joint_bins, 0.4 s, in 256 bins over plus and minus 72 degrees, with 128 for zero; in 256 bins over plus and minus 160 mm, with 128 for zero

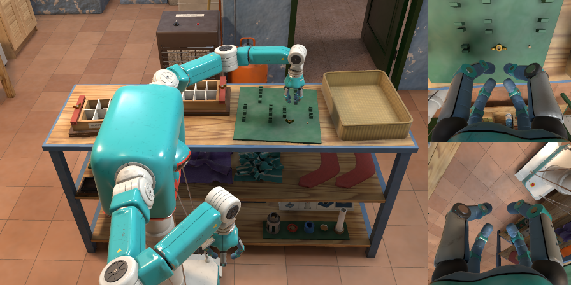R joints 22 97 1 129 109 -100 -43, 300 -402 212, 0 0 -100, 0 100 0, 34, tips 0 -24 123, 24 0 123, 0 24 123, -24 0 123. L joints 72 62 -54 62 -96 98 54, 564 448 144, -1 0 -100, 76 65 -1, 22, tips 0 18 123, 18 0 123, 0 -17 123, -18 0 123. Torso joints 417. Base. Camera 347 -1107 1240, -6 75 -65, 100 5 -4

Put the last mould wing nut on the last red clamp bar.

128 128 128 128 128 128 128 70 128 128 128 128 128 128 128 128 128 128 128 128 122 126 127 128 127 121 128 43 128 128 128 128 128 128 128 128 128 128 128 128 128 128 128 128
